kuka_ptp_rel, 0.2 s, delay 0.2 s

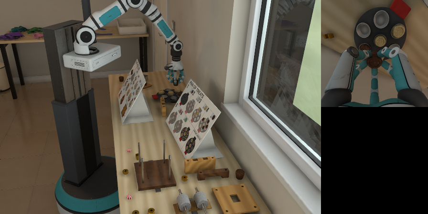R joints -42 51 92 0 36 -65, 485 389 976, 0 0 -100, -29 96 0, 36, tips 0 -26 146, 25 -8 146, 15 21 146, -15 21 146, -25 -8 146. Torso joints 872. Base. Camera 1236 -1415 1773, -39 80 -46, 90 43 0

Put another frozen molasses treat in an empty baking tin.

PTP_REL {A1 2.08, A2 0.92, A3 1.22, A4 -0.02, A5 -2.15, A6 -2.06}
GRIP(21.1)
